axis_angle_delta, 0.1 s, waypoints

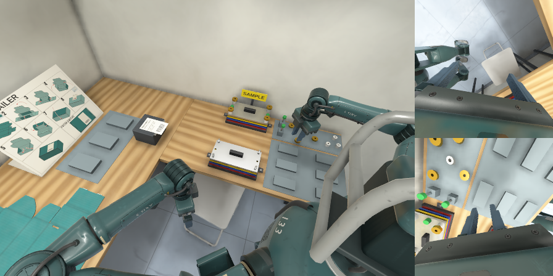R 438 -335 976, 1 -1 -100, -99 11 -1, 28. L 320 221 998, 0 0 -100, 100 -10 0, 110. Base. Camera 67 263 1654, 58 -26 -77, -39 -92 2

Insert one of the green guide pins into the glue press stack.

right position: 2.5 -0.7 -0.7; rotation: 0.00 0.00 1.00 13.2
left position: 0.0 0.0 0.0; rotation: 0.23 -0.97 0.08 0.5
base: 0.0 -0.1 0.0
